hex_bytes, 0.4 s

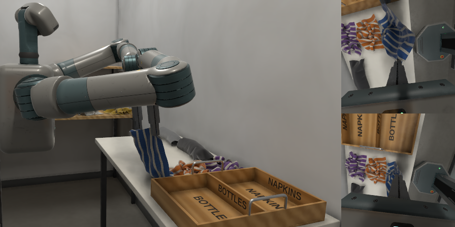R -45 249 1136, 12 99 5, -91 13 -39, 2. L -120 271 1307, 11 99 5, -91 13 -39, 2. Base. Camera 445, 1 16 99, 100 -4 0

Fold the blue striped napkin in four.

64975361686F80B7F6FFF61574861B8827FE7FCFFF800800800
